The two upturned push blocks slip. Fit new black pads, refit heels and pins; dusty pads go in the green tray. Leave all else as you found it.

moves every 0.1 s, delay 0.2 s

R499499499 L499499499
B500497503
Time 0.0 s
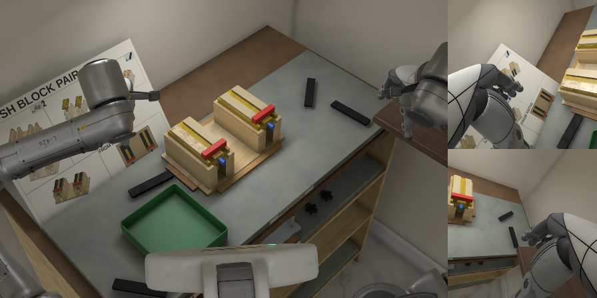C548 R587707460500600500487500599104t509490633i525612635m507613635r489613631e647674367 L446716463500600500513500401104t509510633i525388635m506387635r489387631e377696395

B499490509
B499480519
B498470529
B498461538
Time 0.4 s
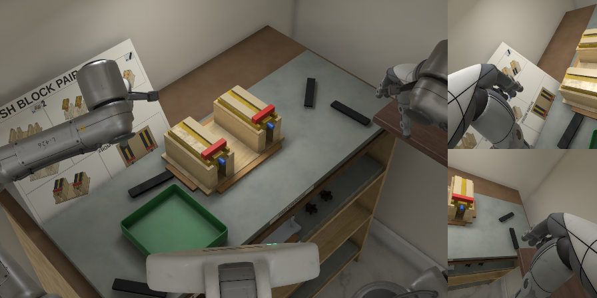C548 R586707462500600500485500599104t509490633i525612635m507613635r489613631e648674369 L446716463500600500515500401104t509510633i525388635m506387635r489387631e377696394

L503499499 B498452546
B498445554
B498439560
B498434565
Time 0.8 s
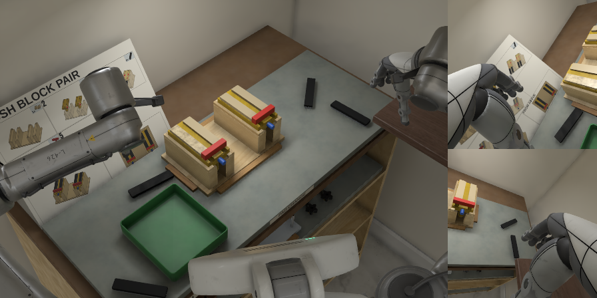C548 R585707471500600500474500597104t509490633i525612635m507613635r489613631e656674385 L446716456500600500526500403104t509510633i525388635m507387635r489387631e385696382

B498430568
B498429569
B498429569
R500499499 B498431567
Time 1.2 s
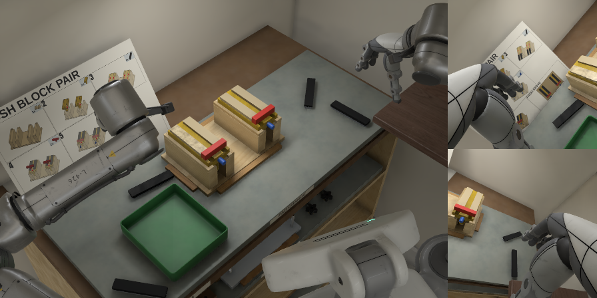C548 R582707485500600500459500591104t509490633i525612635m507613635r489613631e667674414 L447716448500600500541500409104t509510633i525388635m506387635r489387631e400696363

B498434564
B498438560
B498444554
B498452547
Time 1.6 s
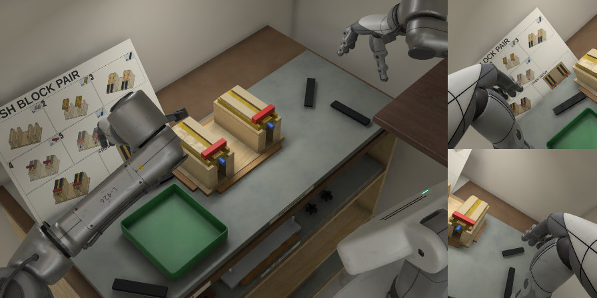C548 R575707503500600499441500580104t509490633i525612635m507613635r489613631e672674447 L451716438500600500559500420104t509510633i525388635m507387635r489387631e420696346

B498461538
B498470529
B499480520
B500490510
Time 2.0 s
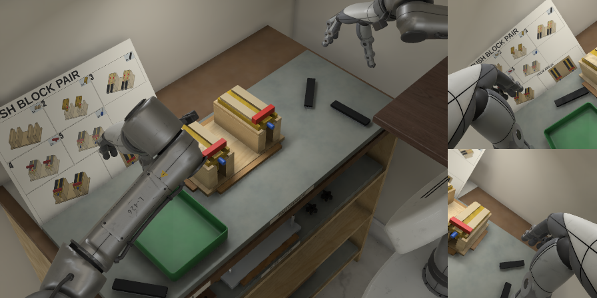C548 R570707512500600499432500573104t509490633i525612635m507613635r489613631e672674471 L454716433500600500568500427104t509510633i525388635m506387635r489387631e437696336

hold
hold
hold
hold
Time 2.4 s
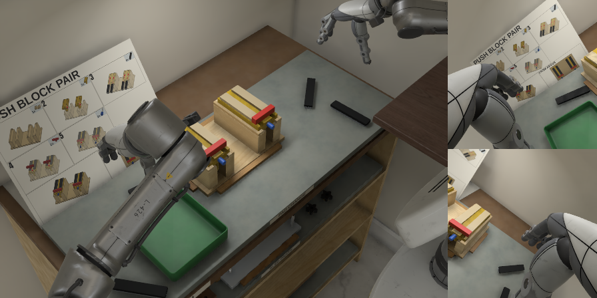C548 R567707514500600499429500570104t509490633i525612635m507613635r489613631e672674478 L454716431500600500571500430104t509510633i525388635m506387635r489387631e441696334

hold
hold
hold
hold
